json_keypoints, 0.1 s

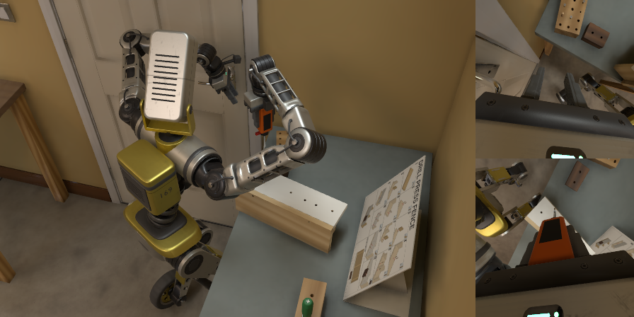R 295 -144 351, 1 1 -100, 96 -27 0, 42. L 406 126 226, 29 -31 -91, -71 -71 1, 36. Base. Camera -538 -1006 1445, 44 53 -73, 73 -68 -5
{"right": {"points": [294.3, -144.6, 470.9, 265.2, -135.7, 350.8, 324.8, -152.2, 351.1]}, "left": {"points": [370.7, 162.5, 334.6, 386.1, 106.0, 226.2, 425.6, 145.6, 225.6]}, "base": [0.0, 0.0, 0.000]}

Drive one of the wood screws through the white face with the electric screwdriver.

{"right": {"points": [254.9, -141.8, 481.9, 230.1, -134.3, 361.9, 279.9, -148.1, 361.9]}, "left": {"points": [370.3, 162.4, 334.7, 385.8, 105.9, 226.3, 425.3, 145.5, 225.7]}, "base": [-0.1, 0.0, 0.000]}
